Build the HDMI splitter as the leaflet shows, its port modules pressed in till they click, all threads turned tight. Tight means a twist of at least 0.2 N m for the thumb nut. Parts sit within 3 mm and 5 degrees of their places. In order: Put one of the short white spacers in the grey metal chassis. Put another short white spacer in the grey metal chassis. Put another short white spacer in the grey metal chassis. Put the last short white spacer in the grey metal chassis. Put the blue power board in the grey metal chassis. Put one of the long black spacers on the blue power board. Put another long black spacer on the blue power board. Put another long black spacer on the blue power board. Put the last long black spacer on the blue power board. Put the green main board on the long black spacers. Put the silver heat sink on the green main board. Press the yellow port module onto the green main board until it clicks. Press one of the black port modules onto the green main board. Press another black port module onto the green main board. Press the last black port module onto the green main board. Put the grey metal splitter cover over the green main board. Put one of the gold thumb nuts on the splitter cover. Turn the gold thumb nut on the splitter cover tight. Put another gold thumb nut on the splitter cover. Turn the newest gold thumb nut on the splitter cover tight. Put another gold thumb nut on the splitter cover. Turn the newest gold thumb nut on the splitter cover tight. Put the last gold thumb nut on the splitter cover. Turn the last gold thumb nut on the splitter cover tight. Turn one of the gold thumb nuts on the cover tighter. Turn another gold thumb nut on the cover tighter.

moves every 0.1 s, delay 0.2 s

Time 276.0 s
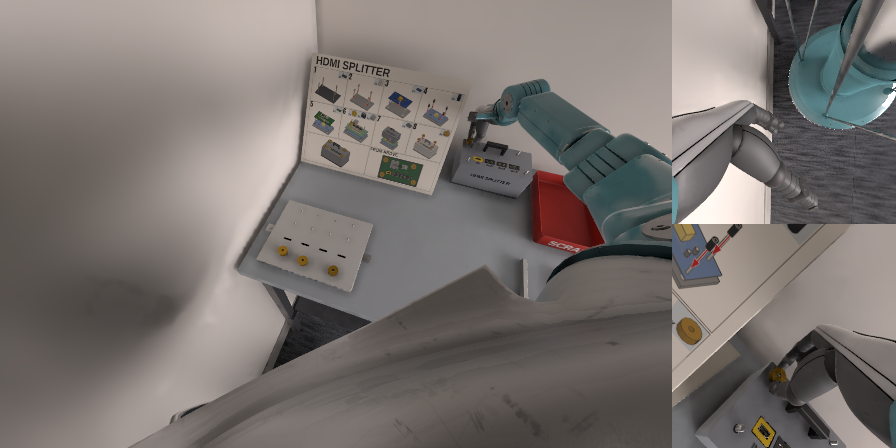C557 R601629407500600500520500598007t513532624i516565625m506544564e599566312 L450705193531570436528429435096t515512623i521394624m504394625e451596166 E474557

R500500500500516500500
R500500500500512500500
R501499500500506500500t506524491
hold
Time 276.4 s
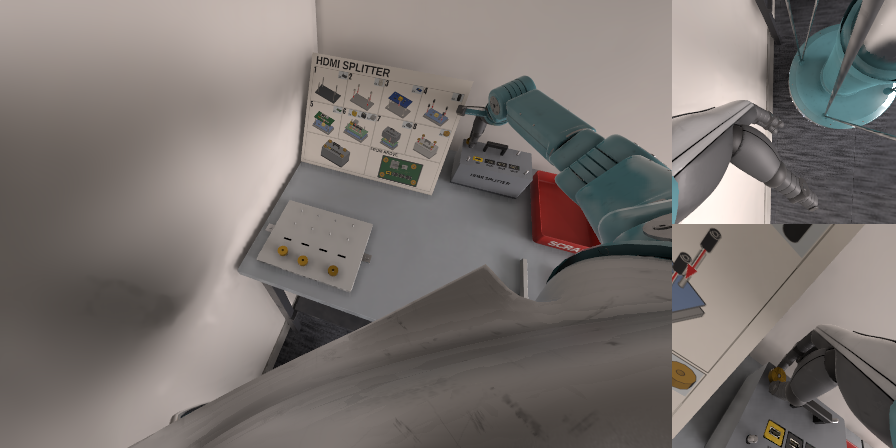C557 R601629407500600500542500591008t514532624i516564625m506545563e597567313 L450705193531570436528429435096t515512623i521394624m504394625e451596166 E474557

hold
R500500500500506500500
R500500500500512500500
R500500501500515500500
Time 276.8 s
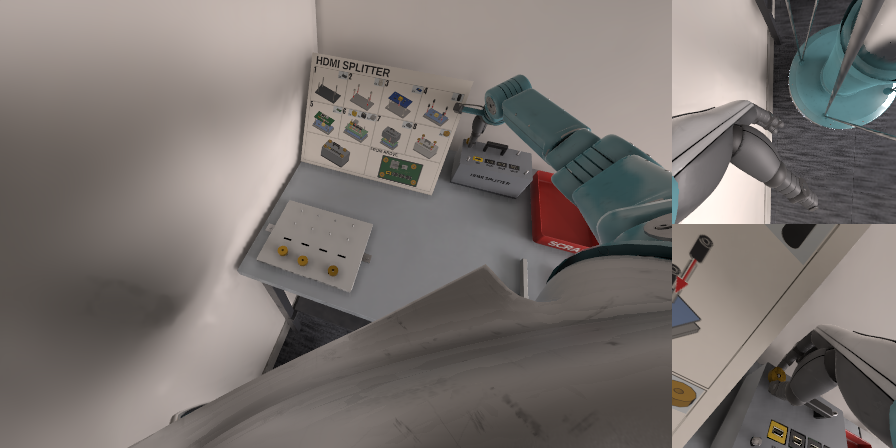C557 R601629407500600500546500589008t514532624i516564625m506545563e596567314 L450705193531570436528429435096t515512623i521394624m504394625e451596166 E474557

R500500501500514500500
R500499500500508500500
R501500500500503500500t507525491i502479492
hold
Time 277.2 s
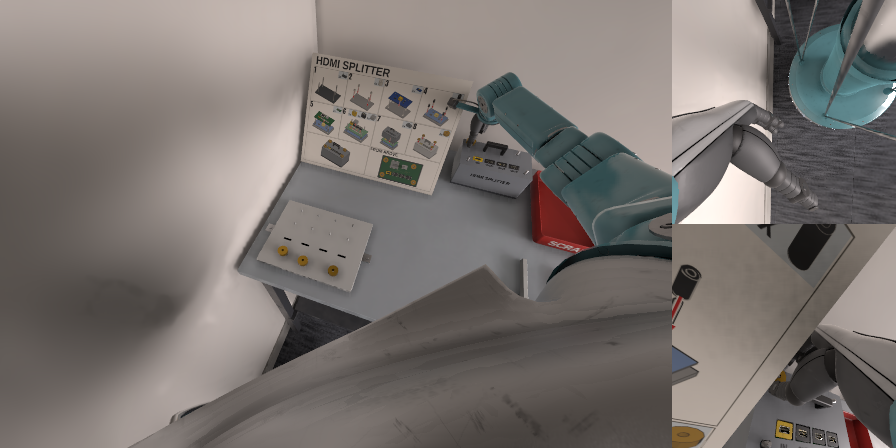C557 R601629407500600500560500580008t514531624i516564625m506545563e592568316 L450705193531570436528429435096t515512623i521394624m504394625e451596166 E474557

hold
Rt505519494i503484495
Rt501507498i501495498
Rt499500500i500501500
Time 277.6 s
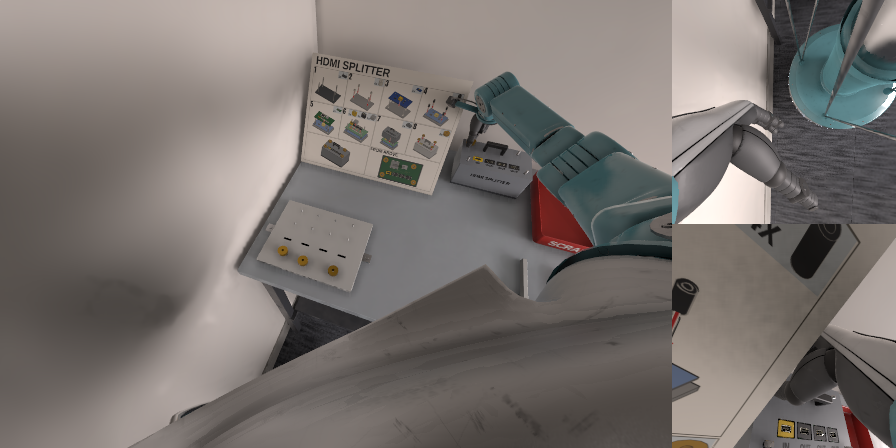C557 R601629407500600500564500577008t515531624i515564625m506545563e592568316 L450705193531570436528429435096t515512623i521394624m504394625e451596166 E474557

Rt499499500i499501500
Rt500498500i500502500
R500500500t500498500i500502500
Rt500497499i500504500
Ri500502500
Rt500496500m500499503
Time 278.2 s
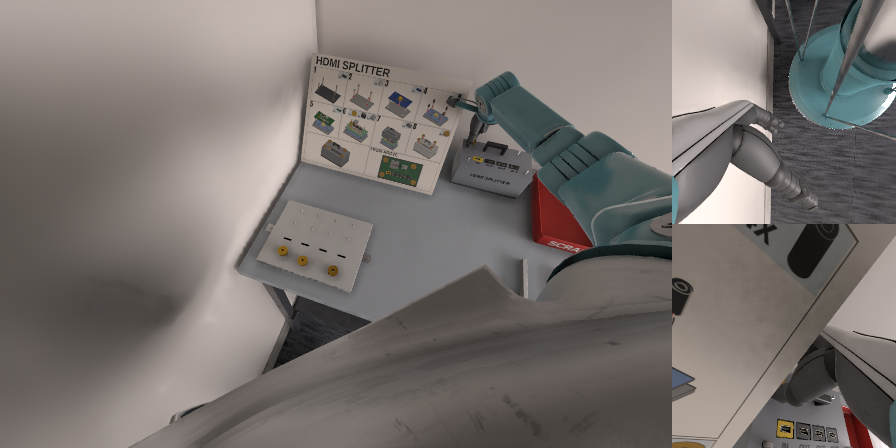C557 R601629407500600500564500577013t515528624i515567625m506545563e592568316 L450705193531570436528429435096t515512623i521394624m504394625e451596166 E474557

Rm500499507
Ri500501501m500499508
Rm500499507
Rm500500505
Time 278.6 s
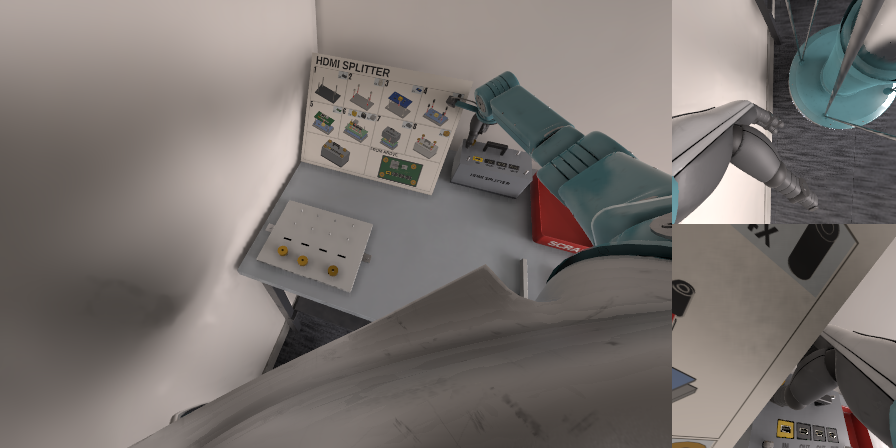C557 R601629407500600500564500577017t514524624i515569625m506544566e592568316 L450705193531570436528429435096t515512623i521394624m504394625e451596166 E474557

Rt501500500m500500502
Rm500501502
R500499500t501499500
R500491500i500500499
R501484500
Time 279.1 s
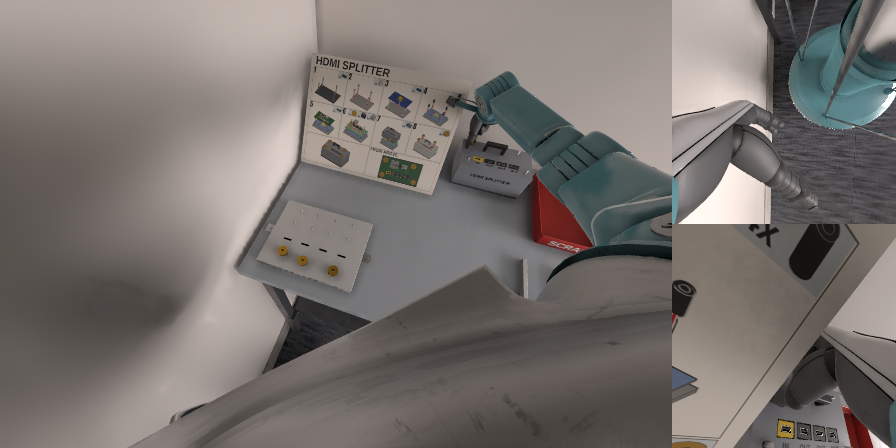C557 R601629407500600500564500577018t515523624i515570626m506543573e592568316 L450705193531570436528429435096t515512623i521394624m504394625e451596166 E474557

R501482500i500501500
R500485500
R500491500
hold
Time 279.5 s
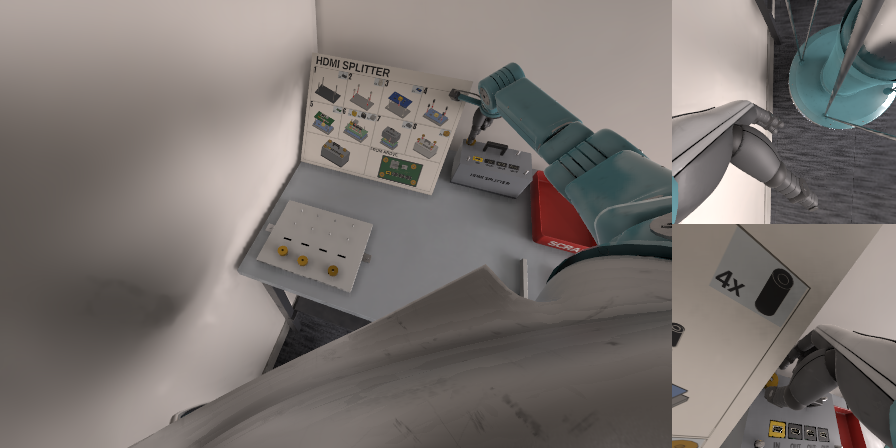C557 R601625407500600500564500577019t515523624i515570625m507544574e594566316 L450705193531570436528429435096t515512623i521394624m504394625e451596166 E474557

R500500500
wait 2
R499501500
R499502499
hold
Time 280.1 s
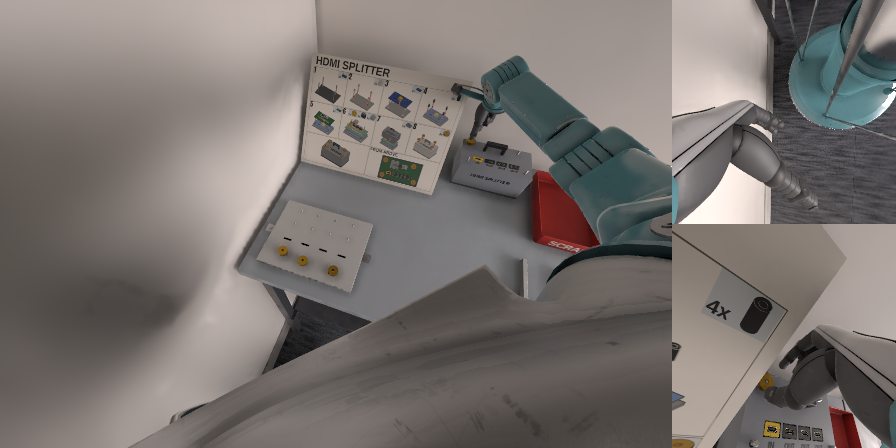C557 R601621407500600500564500577020t515523624i515571626m506544574e595566316 L450705193531570436528429435096t515512623i521394624m504394625e451596166 E474557

hold
hold
R500508500
R500516500
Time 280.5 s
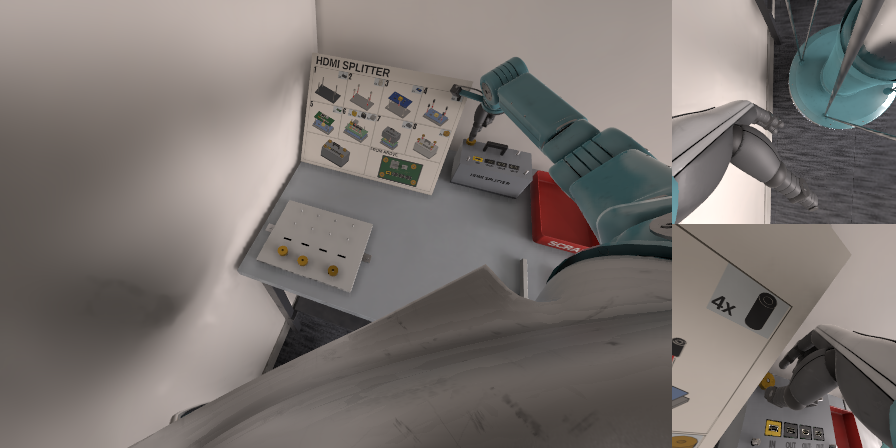C557 R601622407500600500564500577020t515523624i515571626m506544574e595566315 L450705193531570436528429435096t515512623i521394624m504394625e451596166 E474557

R500518500
R501514501
R500508500
hold
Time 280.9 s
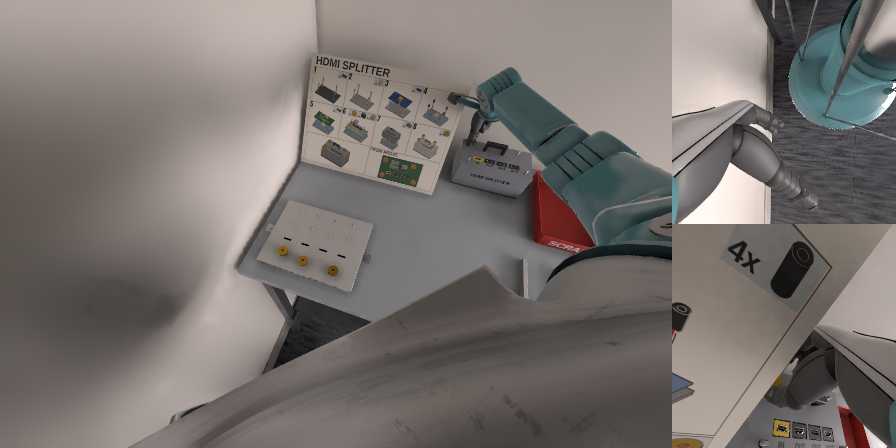C557 R601627407500600500564500577020t515523624i515571626m506544574e593567316 L450705193531570436528429435096t515512623i521394624m504394625e451596166 E474557

hold
hold
hold
R500501500500487500500
R500501500500473500500
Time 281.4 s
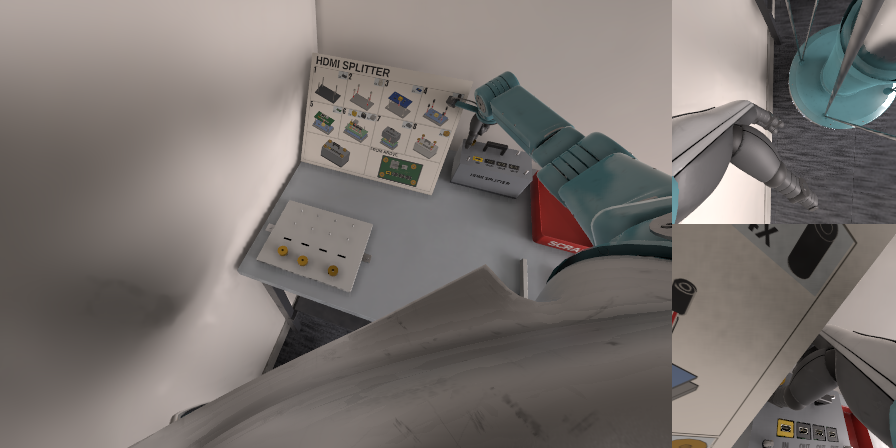C557 R601629407500600500564500577020t515523624i515571626m506544574e592568316 L450705193531570436528429435096t515512623i521394624m504394625e451596166 E474557

R501500500500464500500
R500500500500462500500e515489496
R501500500500463500500
R501499501500465500500
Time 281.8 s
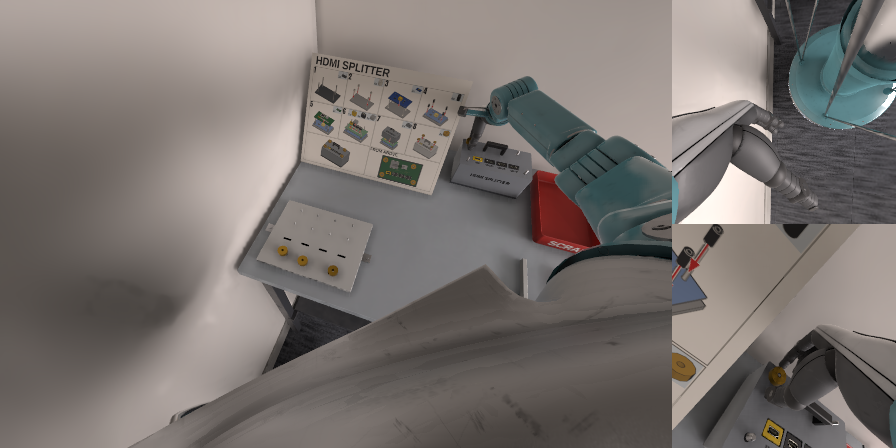C557 R601629407500600500536500593020t515523624i515571626m506544574e597567313 L450705193531570436528429435096t515512623i521394624m504394625e451596167 E474557

R500499501501474501500
R499500500501487501500
R500500500500496500500
hold
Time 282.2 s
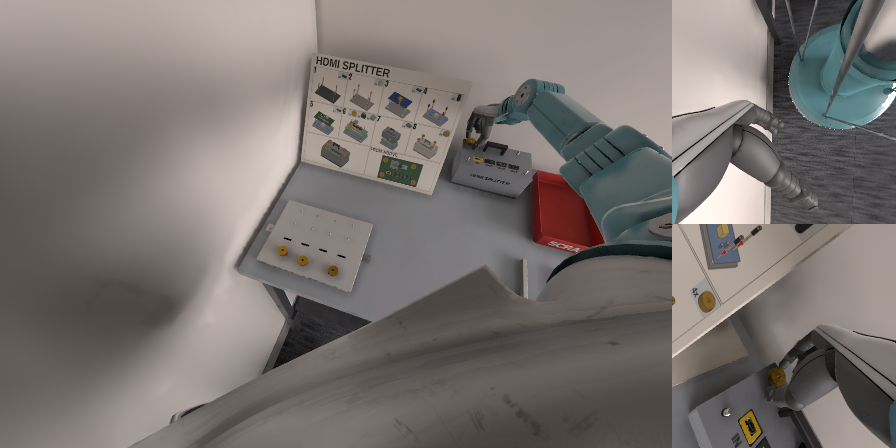C557 R601629407500600500488499599020t515523624i515571626m506544574e597564314 L450706193531570436528429435096t515512623i521394624m504394625e451596166 E474557

hold
Ri500499500
Rt500504500i500495500
hold
Rt500504500i500494500
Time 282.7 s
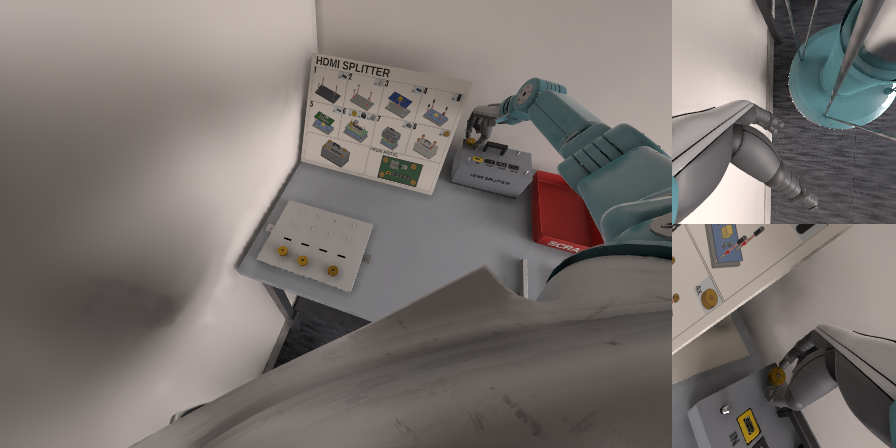C557 R601629407500600500486500599020t515523624i515571626m506544574e597564315 L450706193531570436528429435096t515512623i521394624m504394625e451596167 E474557

Rt500504500i500494500
Ri500494500
Rt500503500i500499499
Rt499499500i500497499
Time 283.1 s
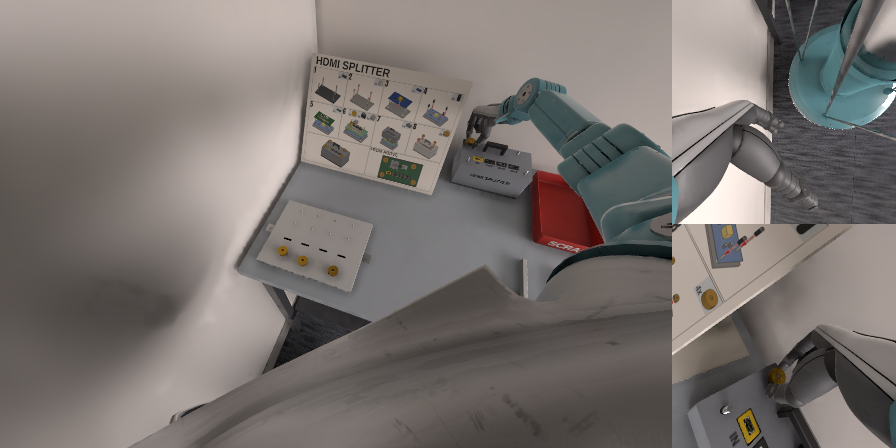C557 R601629408500600500486500599012t516528624i515565626m507544574e597564315 L450706193531570436528429435096t515512623i521394624m504394625e451596166 E474557

Rt500509497i502487496m500500499
Rt501518494i503477492m500500497
R500500499t502524491i505472489
R500500499500504500500m500500497
R499500498500510500500t503523492m500500497
R499500498500514500500m500500497
R500500498500516500500m500500497
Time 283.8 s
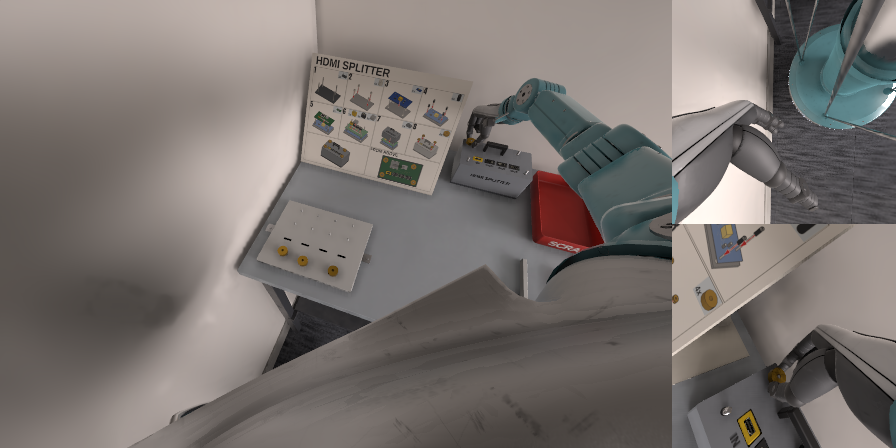C557 R601629407500600500488500599008t515530623i515563625m507544571e597564315 L450706193531570436528429435096t515512623i521394624m504394625e451596166 E474557

R500500498499516500500
R500500498499516500500t507523492m500500497
R500500499499516500500
R500500498500516500500
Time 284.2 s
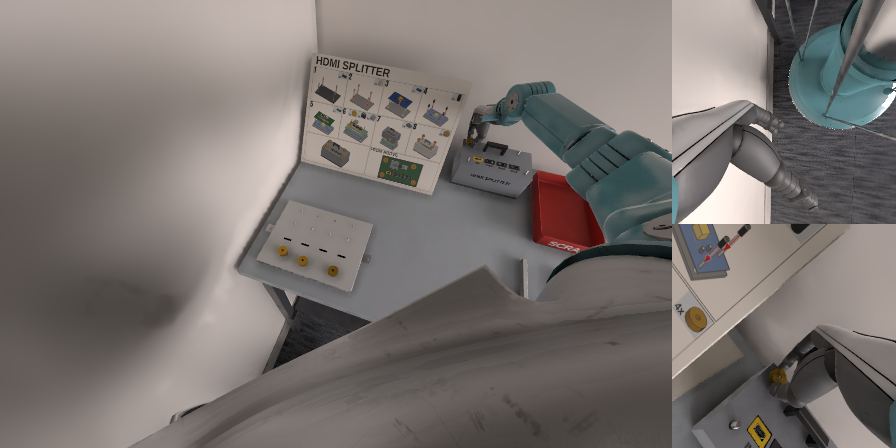C557 R601629407500600500509500600008t512531623i515563625m507544568e599565313 L450706193531570436528429435096t515512623i521394624m504394625e451596166 E474557

R500500498500513499500t508523492m500500497
hold
hold
hold
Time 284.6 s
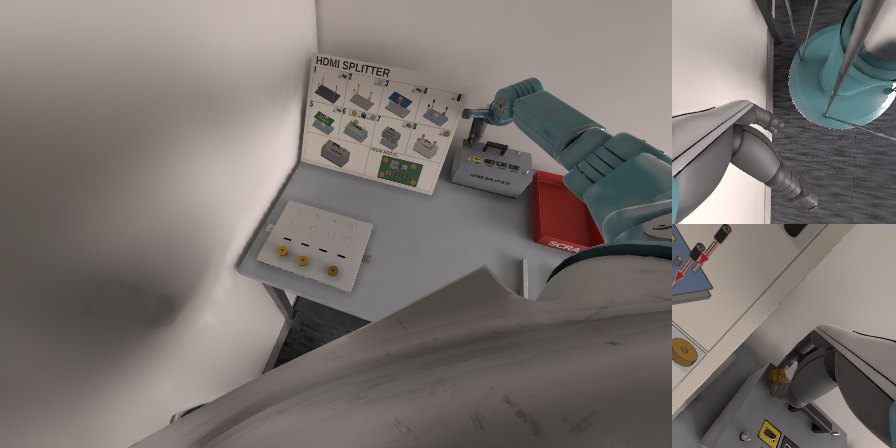C557 R601629407500600501529499596008t512531623i516563625m507544565e598565313 L450706192531570436528429435096t515512623i521394624m504394625e451596166 E474557

R500500498499504500500t509523492m500501499
R500500498500507500500
R500500498500509500500
R500500498500509500500
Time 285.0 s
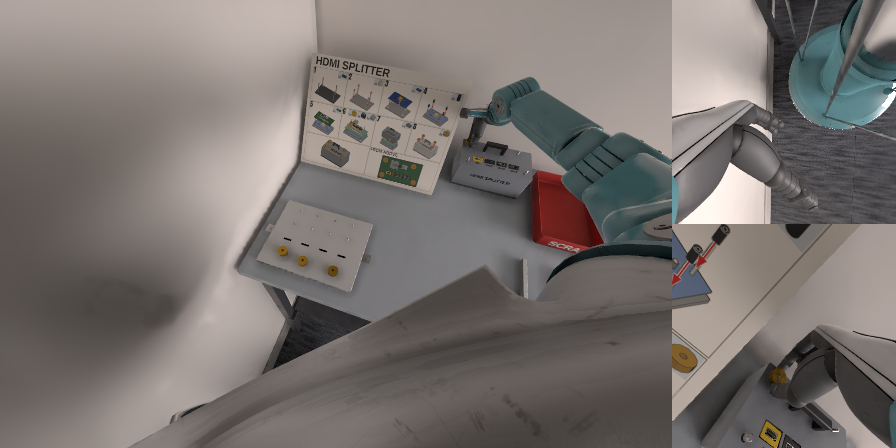C557 R601629407500600500532500595008t512531623i516563626m507545563e598565313 L450706193531570436528429435096t515512623i521394624m504394625e451596166 E474557

R500500499499506500500
hold
Rt510523492
hold
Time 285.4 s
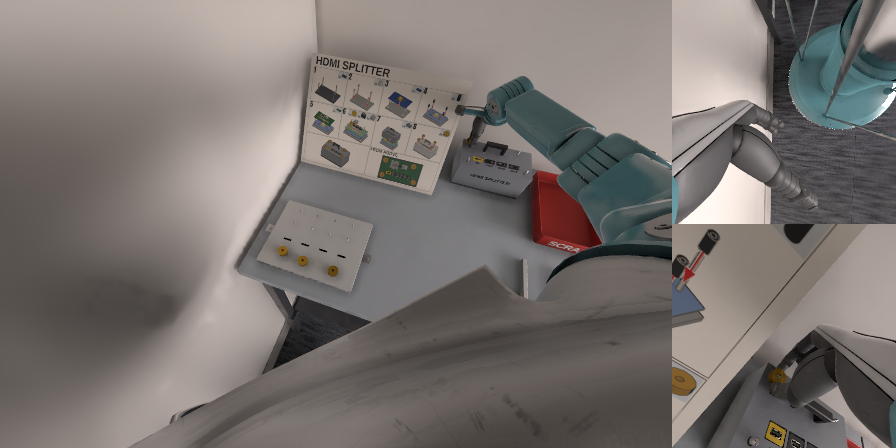C557 R601629407500600501541499591008t513531623i516563626m507545562e597566313 L450706193531570436528429435096t515512623i521394624m504394625e451596166 E474557

R499500498500502500500
R499500498500506500500
R499500499500510501500
R499500499499512501500
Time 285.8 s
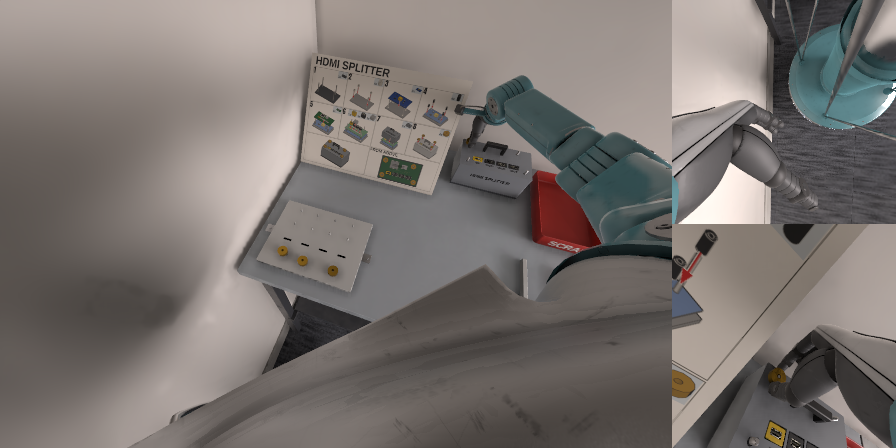C557 R601629407500600500542499591009t514531624i516563626m507545562e597566313 L450706193531570436528429435096t515512623i521394624m504394625e451596166 E474557

R499500499499512500500
R499500499500512500500
R499500499500512500500
R499500499500509500500
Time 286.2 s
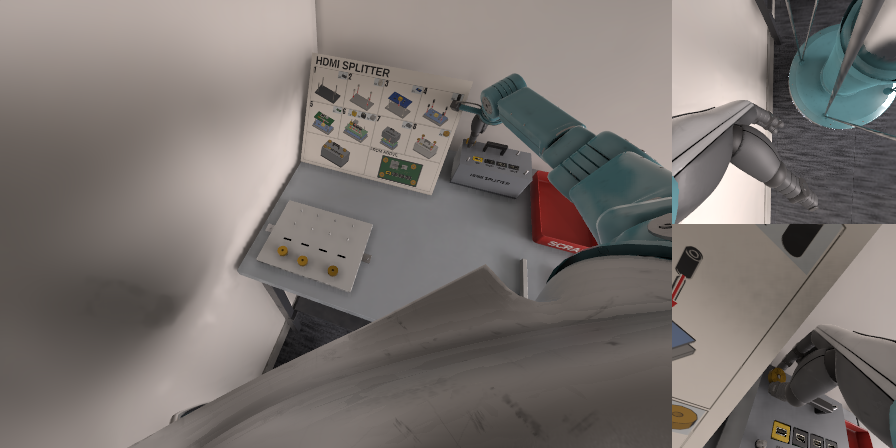C557 R601629407500600500555500583009t514530624i516563626m507545562e594567315 L450706193531570436528429435096t515512623i521394624m504394625e451596166 E474557

hold
Rt510523491
hold
R500500500500500500500
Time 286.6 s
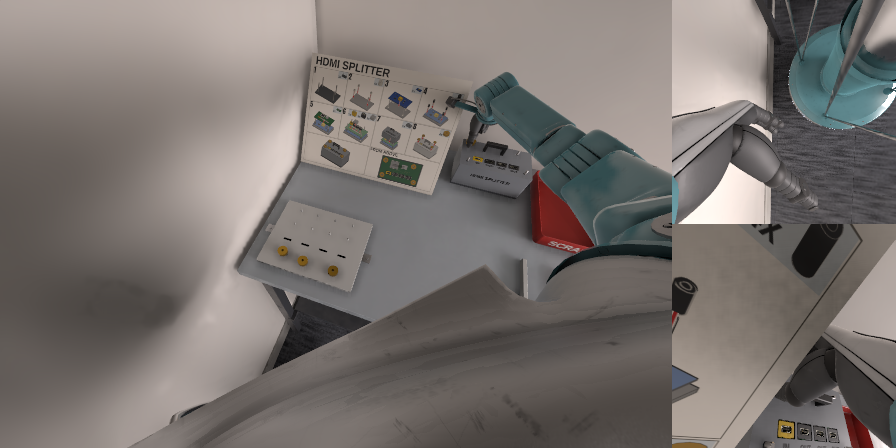C557 R601629407500600500564500577009t514530624i516563626m507545562e592567316 L450706193531570436528429435096t515512623i521394624m504394625e451596166 E474557

hold
hold
hold
R500500500500500500500
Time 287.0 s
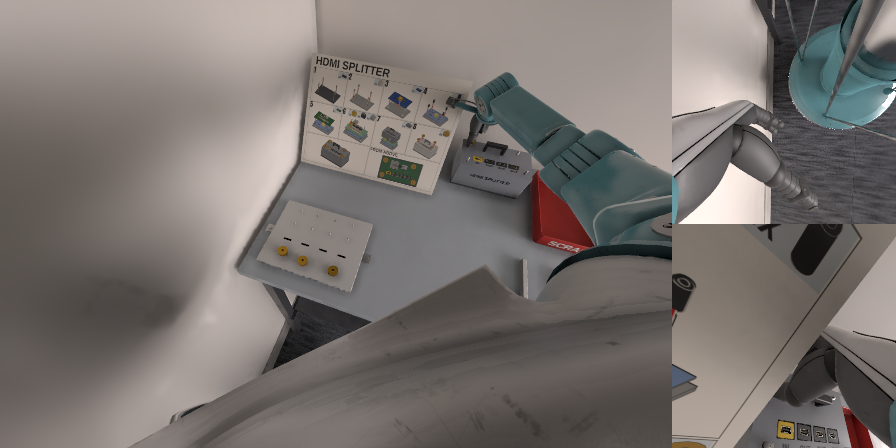C557 R601629408500600501564499577009t515530624i516563625m507545562e592567316 L450706193531570436528429435096t515512623i521394624m504394625e451596167 E474557

hold
hold
hold
Rt509523492i503476491
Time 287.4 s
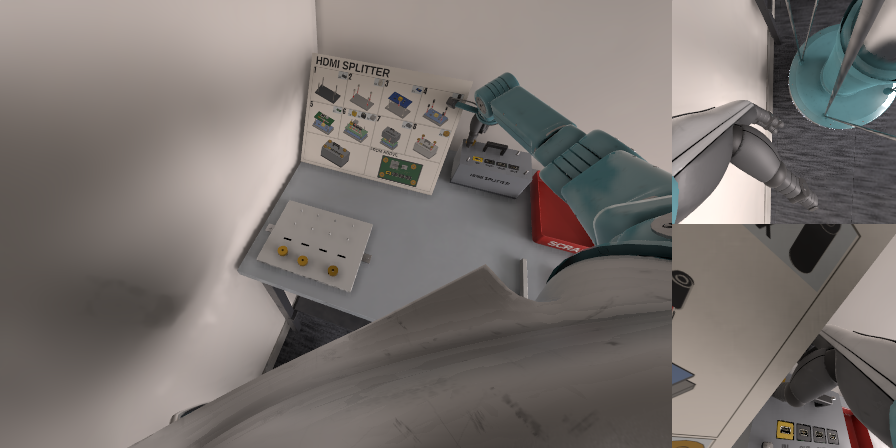C557 R601629408500600501563499578009t515530624i516563625m507545562e592567316 L450706193531570436528429435096t515512623i521394624m504394625e451596167 E474557

Rt504511497i501488496
Rt499500500i501500500
Rt500499500i501501500
Rt501499500i501501500
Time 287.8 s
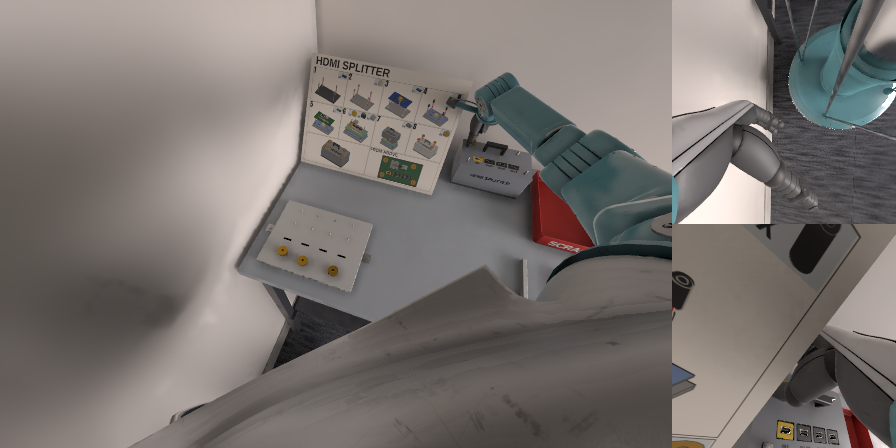C557 R601629408500600501563499578009t516529624i515563625m507545562e592567316 L450706193531570436528429435096t515512623i521394624m504394625e451596167 E474557

Rt501498500i500501500
Rt501497500i500503500
Rt500494500i499506500m500499505
Rt500497500m500499506
Ri500503499m500500506
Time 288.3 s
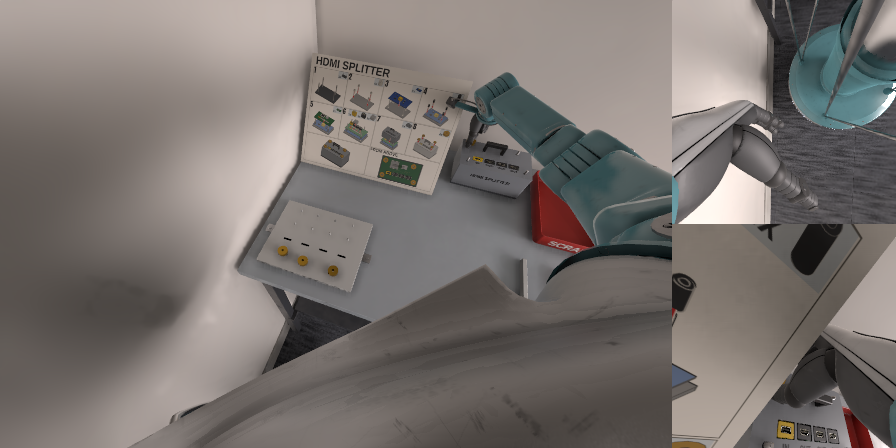C557 R601629407500600500564500577014t515526624i516566626m507545562e592567316 L450706193531570436528429435096t515512623i521394624m504394625e451596166 E474557

Ri500500499m499500506
Rm499500505
Rm500499505
hold
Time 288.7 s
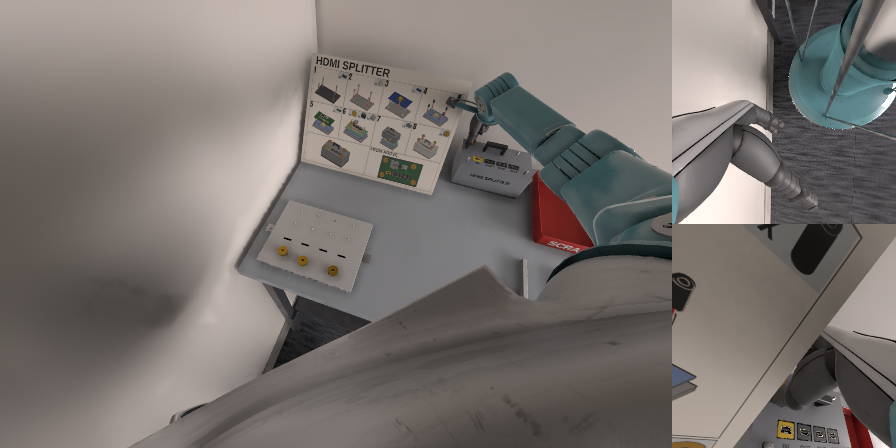C557 R601629407500600500564499577019t515523624i516571625m507545568e592567316 L450706193531570436528429435096t515512623i521394624m504394625e451596167 E474557

hold
R499490499499501500500t500498500i500502500
R498481496
R495481482500499500500
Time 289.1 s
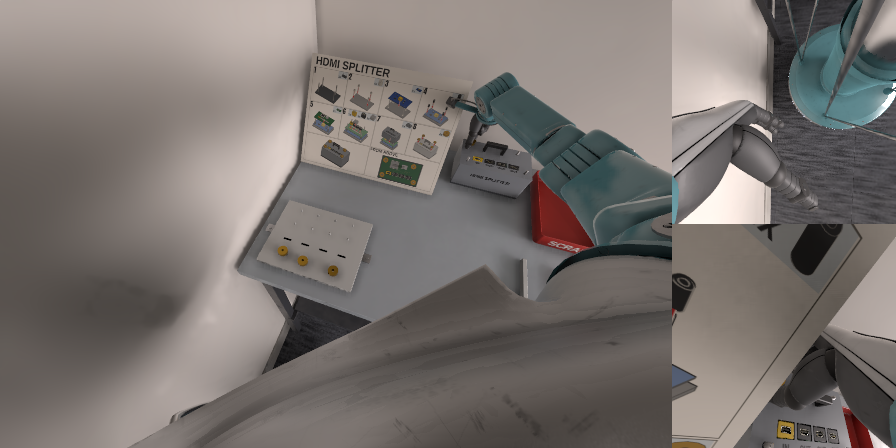C557 R601629408500600501564499577018t515523624i516570625m507543574e592567316 L450706193531570436528429435096t515512623i521394624m504394625e451596167 E474557

R490488465500496500500
R481494456500494500500
R471498454499494501500
R465500455499494501500
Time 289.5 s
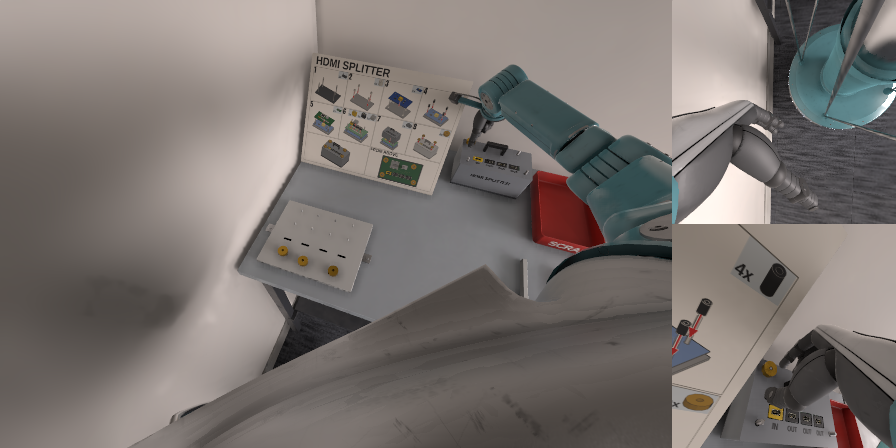C557 R599623400501600500562499578021t515522624i516572625m507543574e602565310 L450706193531570436528429435096t515512623i521394624m504394625e451596166 E474557

R463501457499494501500
R462501458499494500500e512490490
R461502458499494500500
R461502459499494500500
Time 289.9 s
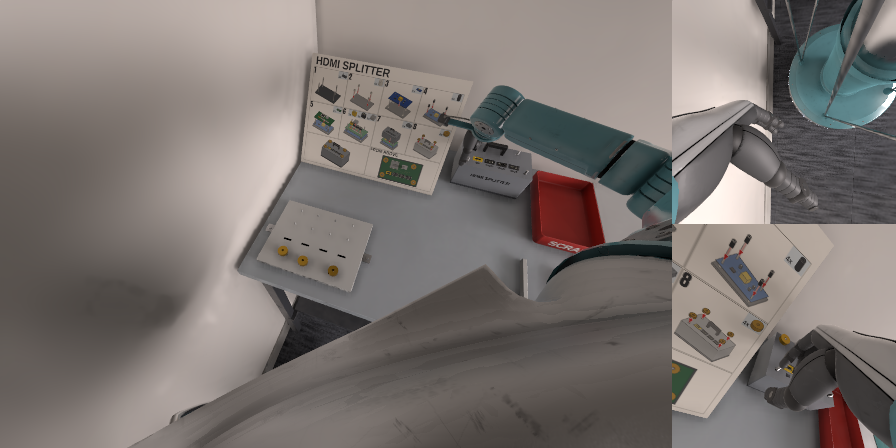C557 R586622382500600500555499584021t515522624i516572625m507543574e613561301 L450706193531570436528429435096t515512623i521394624m504394625e451596167 E474557

R460503460499494501500
R459503462500494501500
R459504463500494500500
R458504463499494500500
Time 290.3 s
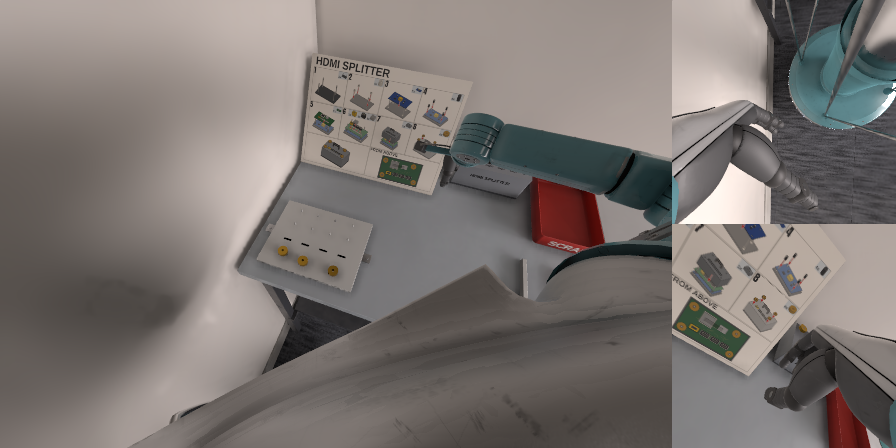C557 R569623364500600500547500588021t515522624i516572625m507543574e615561298 L450706193531570436528429435096t515512623i521394624m504394625e451596167 E474557

R457504464499494500500
R457505464500494500500e480528500
R457506465500493500500
R457506466499493501500
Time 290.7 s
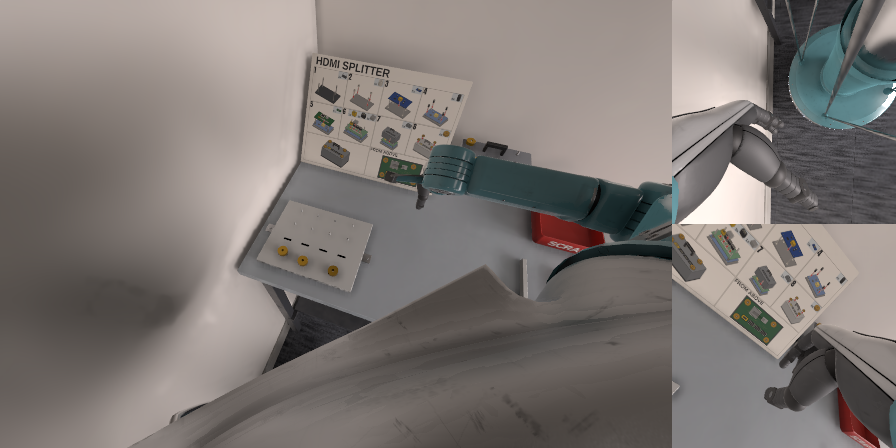C557 R554624351500600500541500591021t515522624i516572625m507543574e609571297 L450706193531570436528429435096t515512623i521394624m504394625e451596167 E474557

R456507466499494501500
R456508467500494500500
R455509468500494500500e462528498
R455510469500494500500e460524498
